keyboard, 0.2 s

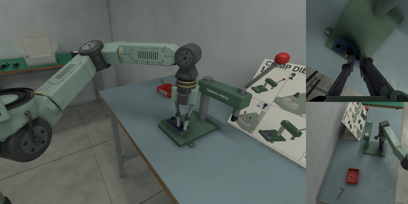R 108 348 492, 0 100 0, 93 0 -38, 14. Base. Camera 416, 0 47 88, 100 1 0

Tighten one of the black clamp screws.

> f1 s1 q24
